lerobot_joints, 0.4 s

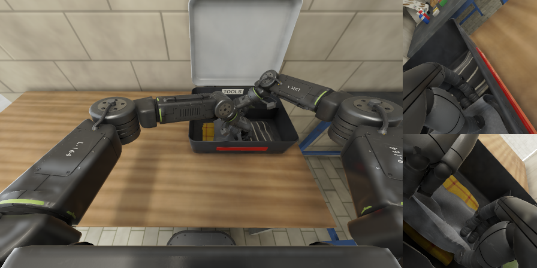R joints 83 32 -100 56 -48 64 99, 603 -161 61, 1 2 -100, -2 100 2, 17, tips 13 25 104, 20 54 105, 5 54 105, -8 34 54, -18 34 48. L joints 79 4 -96 75 93 -45 -20, 489 -161 60, 1 -1 -100, -7 100 -1, 16, tips 12 -25 104, 20 -54 105, 6 -54 105, -8 -34 54, -18 -34 47. Torso joints 706. Base. Head 0 52. Camera 130 -1 549, 61 0 -79, 0 -100 0
{"right_j1.pos": 83.5, "right_j2.pos": 32.0, "right_j3.pos": -100.4, "right_j4.pos": 56.0, "right_j5.pos": -48.1, "right_j6.pos": 64.1, "right_j7.pos": 98.8, "right_grip.pos": 21, "right_thumb_x.pos": 12.7, "right_thumb_y.pos": 25.0, "right_thumb_z.pos": 104.3, "right_index_x.pos": 20.1, "right_index_y.pos": 54.3, "right_index_z.pos": 105.2, "right_middle_x.pos": 5.4, "right_middle_y.pos": 54.1, "right_middle_z.pos": 105.4, "right_ring_x.pos": -8.4, "right_ring_y.pos": 34.0, "right_ring_z.pos": 53.8, "right_little_x.pos": -18.2, "right_little_y.pos": 33.5, "right_little_z.pos": 47.6, "left_j1.pos": 79.4, "left_j2.pos": 4.1, "left_j3.pos": -95.7, "left_j4.pos": 74.5, "left_j5.pos": 93.5, "left_j6.pos": -44.7, "left_j7.pos": -20.4, "left_grip.pos": 20, "left_thumb_x.pos": 12.3, "left_thumb_y.pos": -25.3, "left_thumb_z.pos": 104.1, "left_index_x.pos": 20.0, "left_index_y.pos": -53.8, "left_index_z.pos": 105.1, "left_middle_x.pos": 5.6, "left_middle_y.pos": -53.5, "left_middle_z.pos": 105.0, "left_ring_x.pos": -8.0, "left_ring_y.pos": -33.7, "left_ring_z.pos": 54.5, "left_little_x.pos": -18.5, "left_little_y.pos": -33.6, "left_little_z.pos": 47.0, "t1.pos": 706.2, "forward.pos": 0.0, "left.pos": 0.0, "turn_left.pos": 0.0, "pan.pos": 0.0, "tilt.pos": 52.0}

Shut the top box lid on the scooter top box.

{"right_j1.pos": 83.4, "right_j2.pos": 32.4, "right_j3.pos": -100.3, "right_j4.pos": 55.7, "right_j5.pos": -48.0, "right_j6.pos": 64.6, "right_j7.pos": 98.3, "right_grip.pos": 39, "right_thumb_x.pos": 12.8, "right_thumb_y.pos": 15.7, "right_thumb_z.pos": 104.2, "right_index_x.pos": 19.9, "right_index_y.pos": 63.4, "right_index_z.pos": 105.1, "right_middle_x.pos": 5.5, "right_middle_y.pos": 63.2, "right_middle_z.pos": 105.3, "right_ring_x.pos": -8.4, "right_ring_y.pos": 34.2, "right_ring_z.pos": 55.1, "right_little_x.pos": -18.2, "right_little_y.pos": 33.5, "right_little_z.pos": 48.6, "left_j1.pos": 79.2, "left_j2.pos": 3.1, "left_j3.pos": -95.6, "left_j4.pos": 73.5, "left_j5.pos": 93.4, "left_j6.pos": -44.7, "left_j7.pos": -20.4, "left_grip.pos": 38, "left_thumb_x.pos": 12.3, "left_thumb_y.pos": -15.9, "left_thumb_z.pos": 104.6, "left_index_x.pos": 19.8, "left_index_y.pos": -62.9, "left_index_z.pos": 105.6, "left_middle_x.pos": 5.5, "left_middle_y.pos": -62.7, "left_middle_z.pos": 105.5, "left_ring_x.pos": -8.1, "left_ring_y.pos": -33.8, "left_ring_z.pos": 54.7, "left_little_x.pos": -17.5, "left_little_y.pos": -32.6, "left_little_z.pos": 49.7, "t1.pos": 706.2, "forward.pos": 0.0, "left.pos": 0.1, "turn_left.pos": 0.0, "pan.pos": 0.0, "tilt.pos": 51.9}
